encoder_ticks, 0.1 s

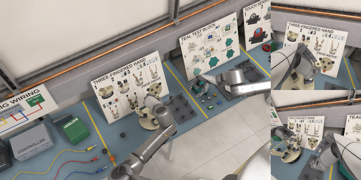R joints 22 63 -51 124 27 -35 89, 557 -181 195, 1 65 -76, 100 -1 0, 17, tips 15 27 134, 16 74 135, 7 47 80, -11 44 71. L joints 48 35 -75 105 3 -63 133, 656 -11 181, 25 -60 -76, -92 -39 0, 4, tips 16 -37 133, 17 -66 135, 8 -48 68, -12 -46 60. Torso joints 873. Camera 131 446 1407, 44 -27 -85, -59 -81 -5
2294,2765,1472,3460,2360,1653,3059,17,15,27,134,16,74,135,7,47,80,-11,44,71,2594,2447,1189,3247,2081,1336,3561,4,16,-37,133,17,-66,135,8,-48,68,-12,-46,60,873

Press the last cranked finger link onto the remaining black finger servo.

2293,2765,1472,3460,2360,1653,3059,17,15,27,134,16,75,135,7,47,80,-11,44,71,2591,2444,1190,3247,2072,1329,3565,0,21,-78,111,26,-22,109,7,-48,68,-11,-46,60,873
